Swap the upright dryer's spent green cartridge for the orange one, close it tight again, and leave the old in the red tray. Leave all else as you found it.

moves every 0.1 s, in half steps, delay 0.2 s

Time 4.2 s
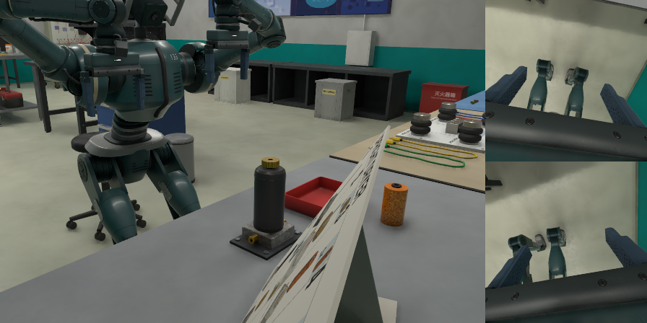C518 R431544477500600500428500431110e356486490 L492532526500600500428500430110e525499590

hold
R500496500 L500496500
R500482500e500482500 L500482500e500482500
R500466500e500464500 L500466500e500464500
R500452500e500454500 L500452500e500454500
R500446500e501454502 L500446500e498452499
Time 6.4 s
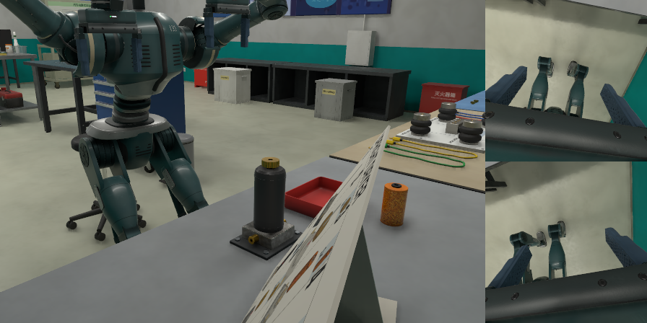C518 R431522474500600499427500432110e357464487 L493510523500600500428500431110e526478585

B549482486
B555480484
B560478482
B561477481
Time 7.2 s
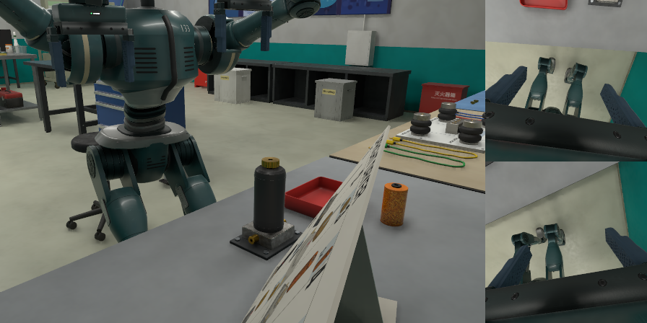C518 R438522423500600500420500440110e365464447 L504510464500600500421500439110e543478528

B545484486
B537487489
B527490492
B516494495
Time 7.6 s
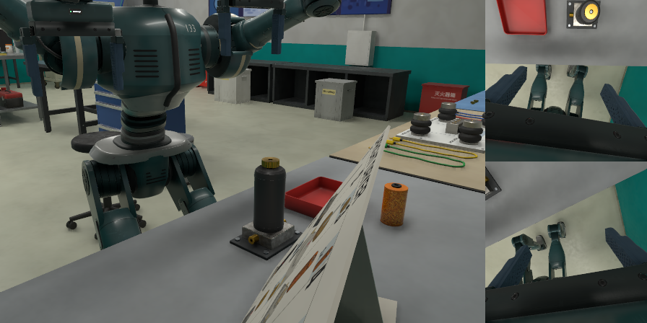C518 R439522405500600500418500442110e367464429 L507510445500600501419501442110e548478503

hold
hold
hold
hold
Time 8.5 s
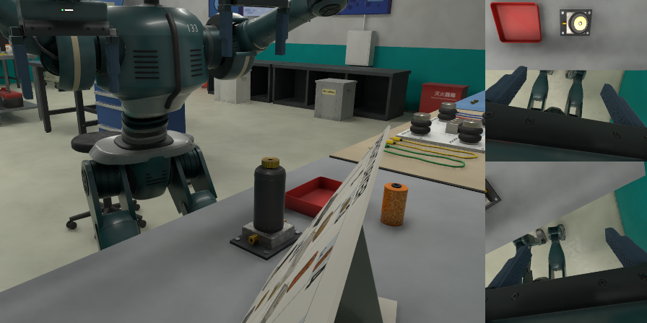C518 R439522401500600500418500443110e367464426 L507510440500600500418500443110e549478498

L510544475498526501460e500510494
L512552470500532500460
L513558465500534500500
L511560464500536500500
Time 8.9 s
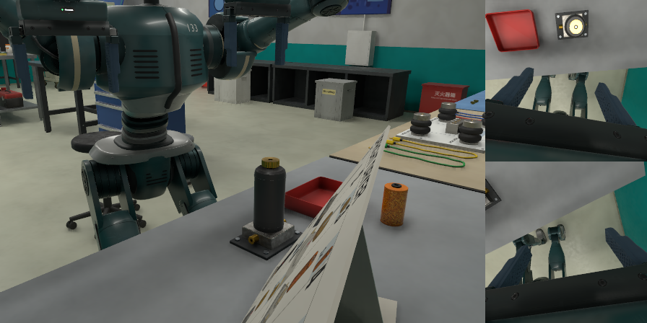C518 R439522401500600500418500443110e367464426 L508517436500600500411500455083e549480496

L511562466500536500500
L511562466500534500500
L512562468500536500500
L510562470498536501500
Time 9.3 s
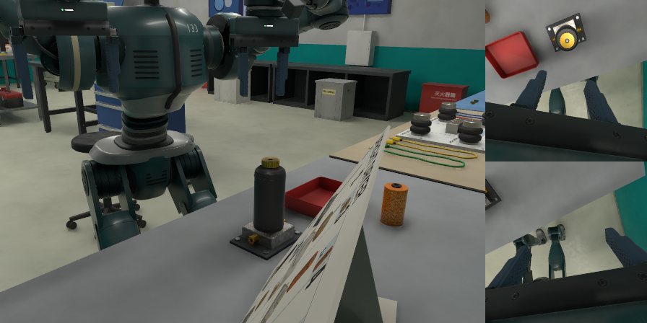C518 R439522401500600500418500443110e367464426 L511530429500600500402500480057e549488492

L510560475498534499500
L508558477498532499500
L504546484500524500500
L502534493500514500500
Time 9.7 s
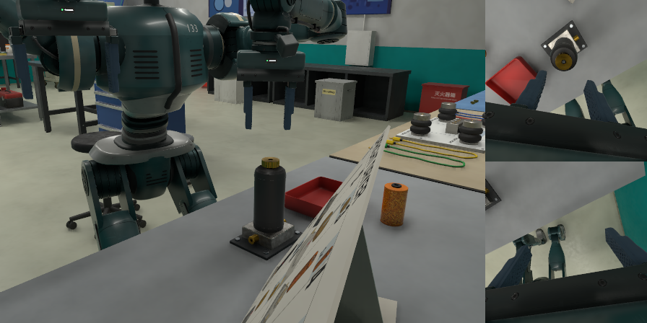C518 R439522401500600500418500443110e367464426 L513543423500600500400500507057e548496489

L502520499
hold
hold
hold
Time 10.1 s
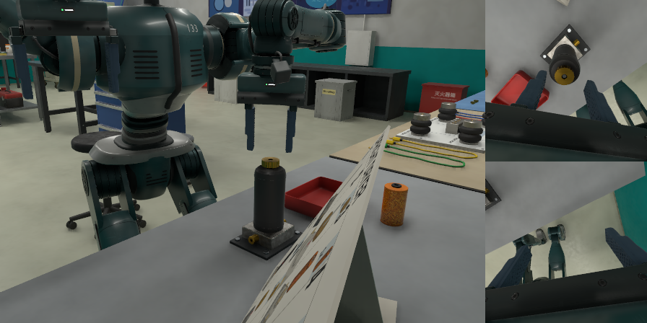C518 R439522401500600500418500443110e367464426 L514550421500600500401500516057e548499488

L501514502
L503530503500500500487
L504536501
L502530499
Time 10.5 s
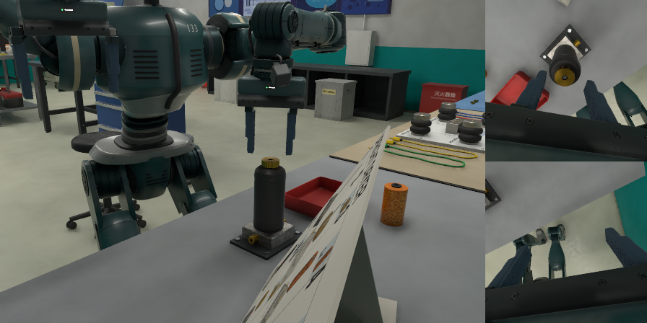C518 R439522401500600500418500443110e367464426 L514553422500600500401500516054e549500488

L500518500
hold
hold
L500500500500500500478
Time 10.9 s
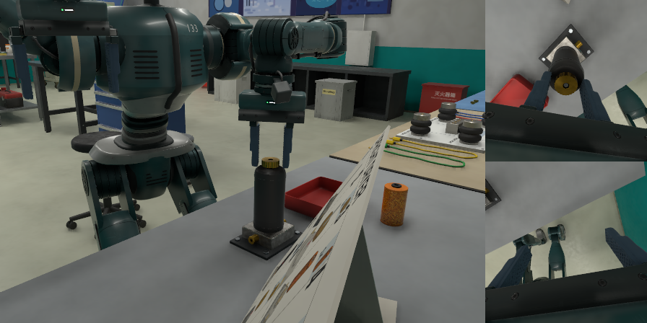C518 R439522401500600500418500443110e367464426 L514557421500600500401500516044e549502488

hold
hold
hold
hold
hold
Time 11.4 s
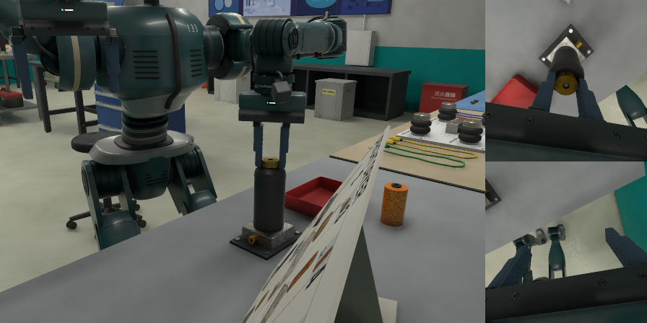C518 R439522401500600500418500443110e367464426 L514557421500600500401500516031e549502488

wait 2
L500500500500456500500
L500500500501410502500e501490502
L500500500501390502500
L500500500501390502500
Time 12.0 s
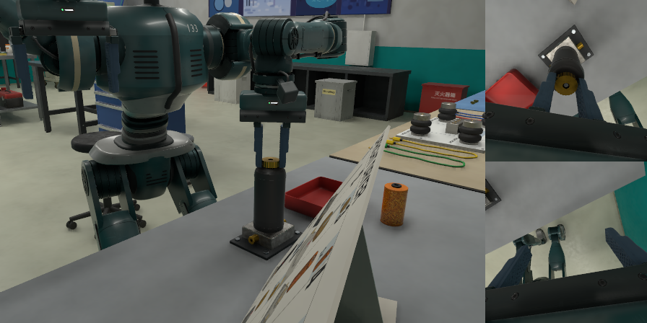C518 R439522401500600500418500443110e367464426 L514557421500600500401500484031e549501488

L500500500501390502500
L500500500501390502500
L500500500501390502500
L500500500501390502500
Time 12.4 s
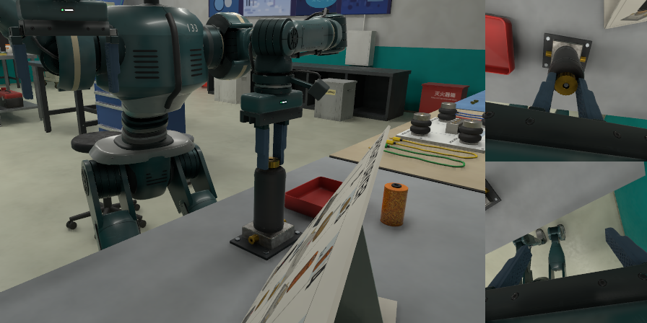C518 R439522401500600500418500443110e367464426 L514557421501600500452500412031e549500488

L498500501501392502500
L498500501501392502500e498488501
L498500501501390502500
L498500501500392500500
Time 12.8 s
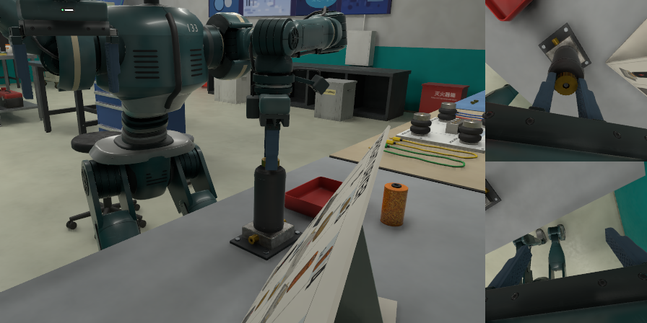C518 R439522401500600500418500443110e367464426 L514557422500600500531500405031e549498488

L498500501500390500500
L498500501501390502500
L498500501501392502500
L498500501501390502500
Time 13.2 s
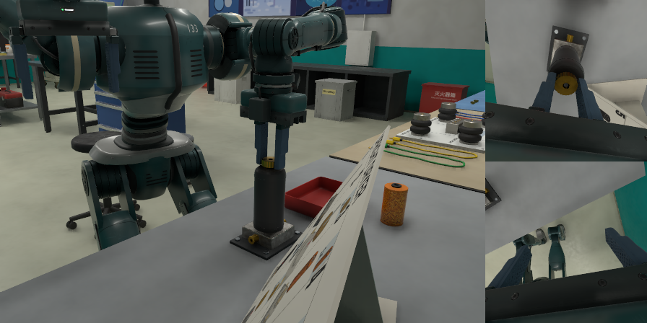C518 R439522401500600500418500443110e367464426 L514557422500600500585500448031e549497489

L498500501501390502500
L498500501501390502500e496484499
L498500501501390502500
L498500501501392502500
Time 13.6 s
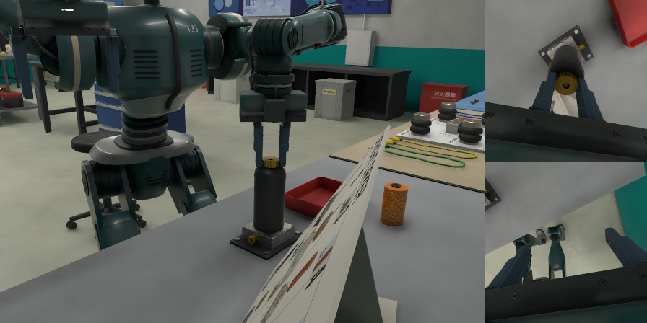C518 R439522401500600500418500443110e367464426 L514557422501600500597499526031e548494489

L498500501501392502500
L498500501501390502500
L498500501501390502500
L498500501499388502500
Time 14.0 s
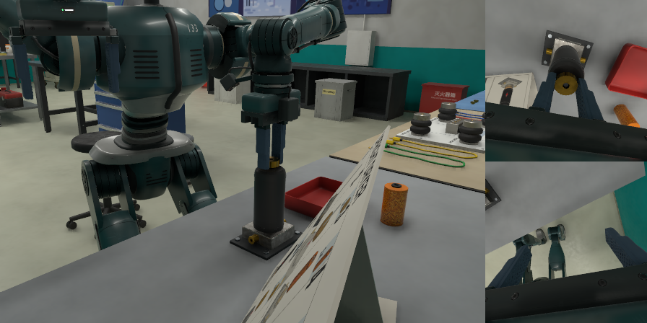C518 R439522401500600500418500443110e367464426 L514557422501600500549499587031e547491489

L498500501499392502500
L498500501501390502500
L498500501501390502500e492480500
L498500501501398502500
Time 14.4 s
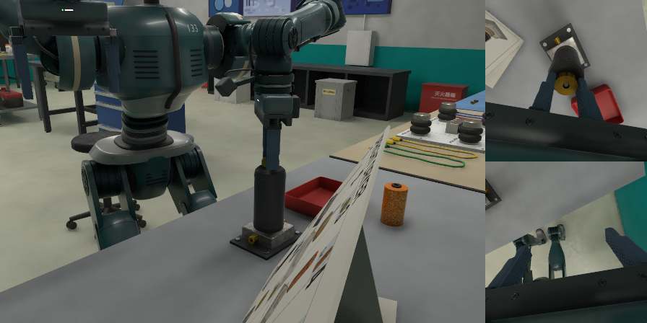C518 R439522401500600500418500443110e367464426 L514557421501600500460500592031e546489489

L498500501501436502500
L498500501501476502500
hold
hold
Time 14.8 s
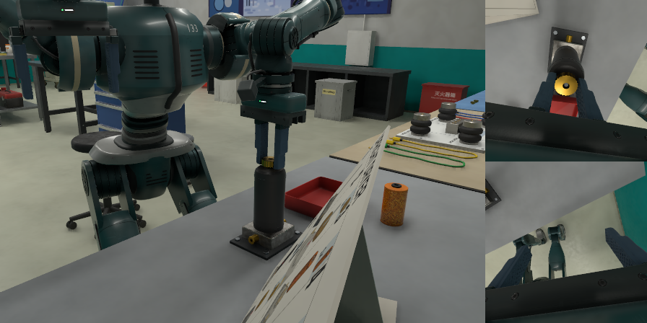C518 R439522401500600500418500443110e367464426 L514557421501600500428500570031e545486489

L498500501501500502514
L498500501501500502507
hold
hold
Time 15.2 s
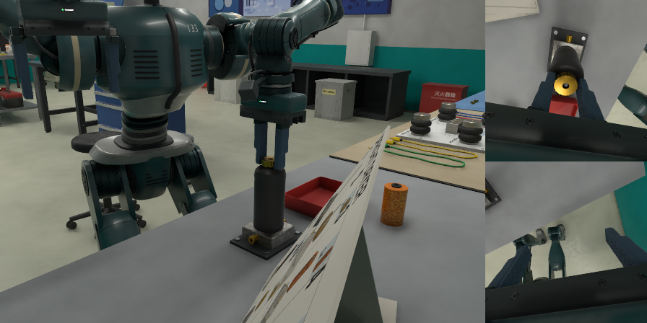C518 R439522401500600500418500443110e367464426 L514557422500600500428500569038e545486489

L502500499500508500500
L500500500500548500500
L500500500498588501500
L502500499498608501500
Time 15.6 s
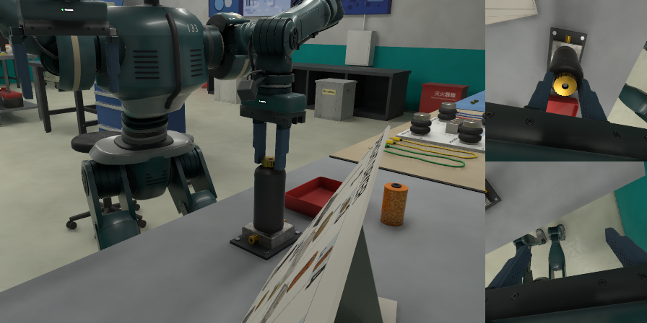C518 R439522401500600500418500443110e367464426 L514557421500600500439500579038e545487489

L502500499498614499500
L500500500499614498500
L500500500499614498500
L500500500500612500500
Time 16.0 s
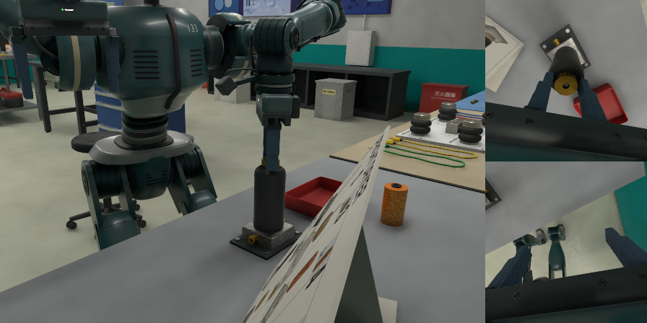C518 R439522401500600500418500443110e367464426 L514557422500600500516500599038e547491489

L500500500500612500500
L500500500498610501500
L500500500498612501500
L500500500499614498500
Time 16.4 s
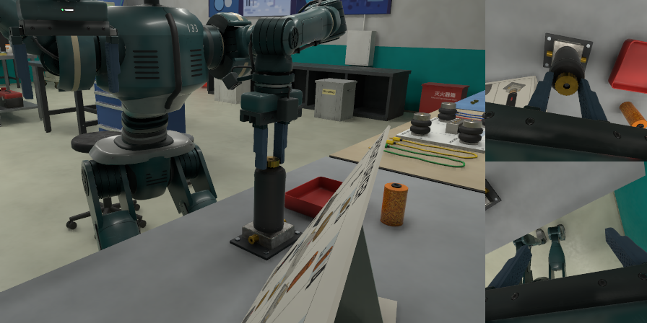C518 R439522401500600500418500443110e367464426 L514557422500600500589500546038e548494489

L502500499499612498500
L500500500500612500500e502506501
L500500500498612501500
L500500500498614501500
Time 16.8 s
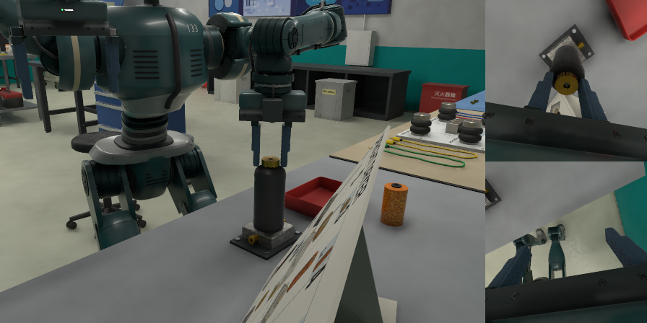C518 R439522401500600500418500443110e367464426 L514557422500600500597500475038e548496489

L500500500500612500500
L500500500500612500500
L500502500499612498500
L500500500498612499500
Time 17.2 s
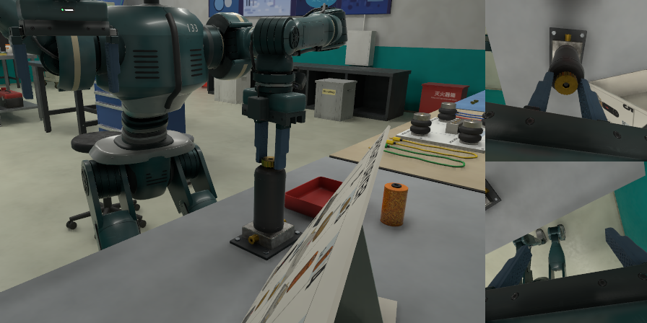C518 R439522401500600500418500443110e367464426 L514557422500600500546500411038e549498489

L500500500500614500500
L500500500500612500500
L500500500500614500500e500502500
L500500500500612500500
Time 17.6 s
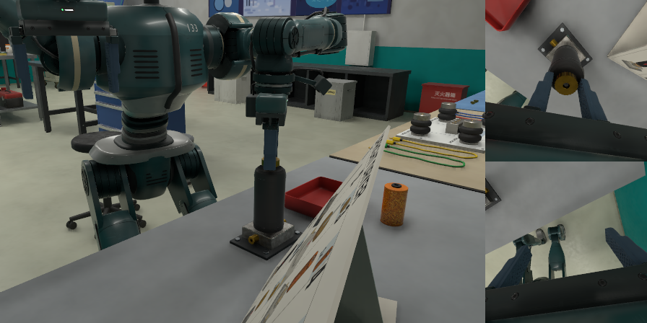C518 R439522401500600500418500443110e367464426 L514557421500600500465500406038e549500488

L500500500499612498500
L500500500499610498500
L500500500500612500500
L500500500500612500500
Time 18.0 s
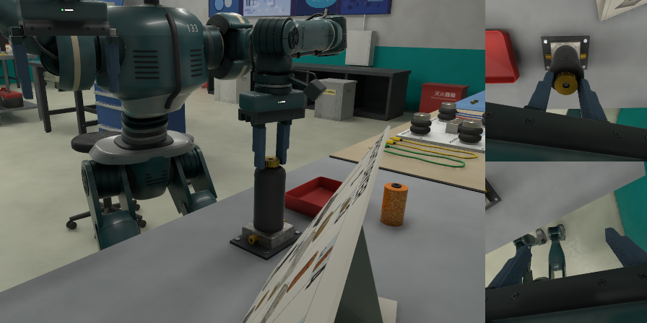C518 R439522401500600500418500443110e367464426 L514557422500600500407500463038e549501488

L500500500500604500500
L500500500500566500500
L500500500500526500500
hold
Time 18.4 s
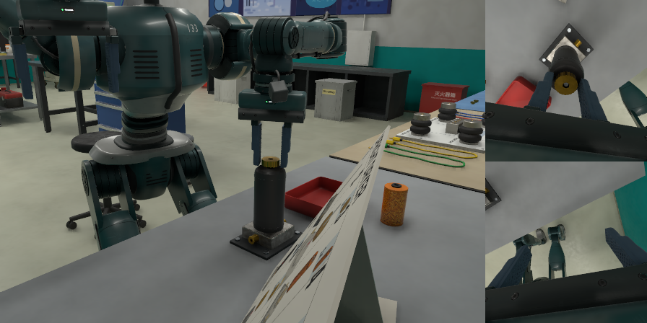C518 R439522401500600500418500443110e367464426 L514557422500600500405500531038e549502488

L500500500500500500489
hold
hold
hold
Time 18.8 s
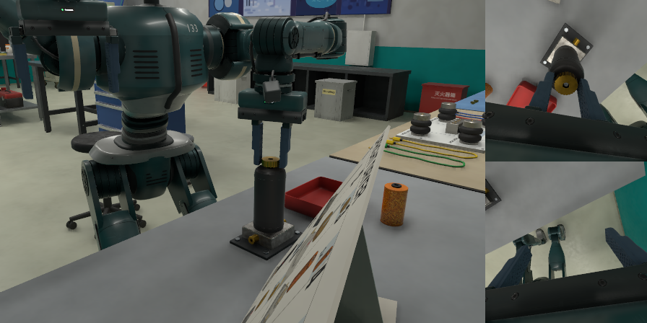C518 R439522401500600500418500443110e367464426 L514557422500600500406500533031e549502488

L500500500500492500500
L500500500500452500494
L500500500500412500500
L500500500500392500500e501488504
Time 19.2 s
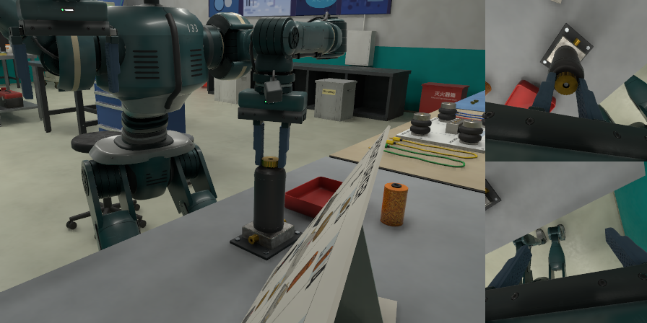C518 R439522401500600500418500443110e367464426 L514557422500600500402500519031e549502488

L500500500500388500500
L500500500500386500500
L500500500501386502500
L500500500501388502500
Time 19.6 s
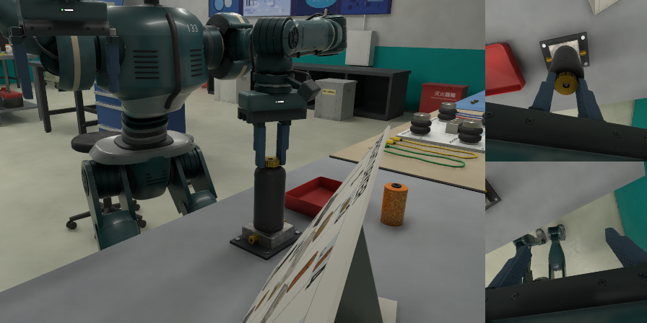C518 R439522401500600500418500443110e367464426 L514557422500600500419500442031e549500488

L500500500501390502500
L500500500500386500500
L500500500500386500500
L500500500501388502500e498486501
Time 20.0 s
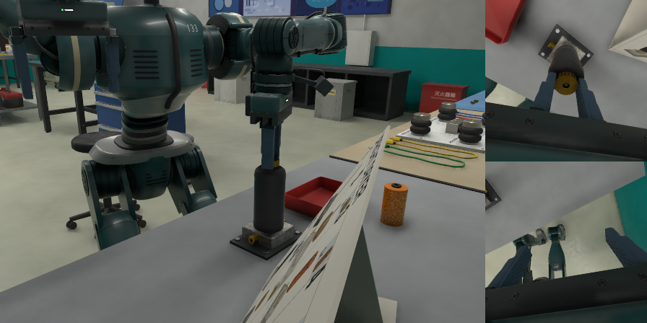C518 R439522401500600500418500443110e367464426 L514557422500600500489500401031e549499489

L500500500501388502500
L500500500502388499500
L500500500502388499500
L500500500501388502500
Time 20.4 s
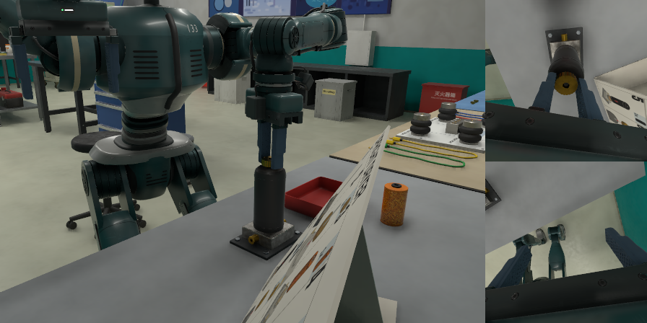C518 R439522401500600500418500443110e367464426 L514557421500600500566500425031e549497489

L498500501501388502500
L498500501501388502500
L498500501501388502500
L498500501501386502500
